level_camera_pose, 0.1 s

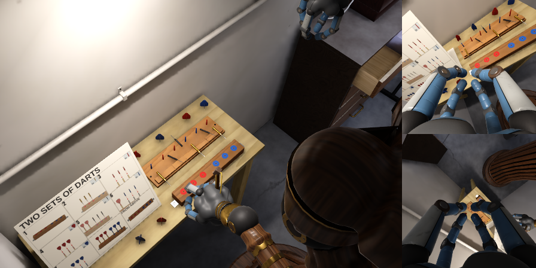R 374 882 952, 0 100 0, -71 0 -70, 22, tips 0 -21 179, 20 0 179, 0 20 179, -20 0 179. L 20 1248 567, -46 68 57, 62 -21 75, 22, tips 0 21 179, 20 0 178, 0 -21 179, -20 0 178. Base. Camera 1431, 3 84 54, 100 -3 0
R593721488500600500429500430022t500500500i500500500m500500500r500500500 L505812392454568557562479575022t500500500i500500500m500500500r500500500 B500500500

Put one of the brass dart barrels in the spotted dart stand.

R593720488500600500429500430021 L505811395458566562558467574022
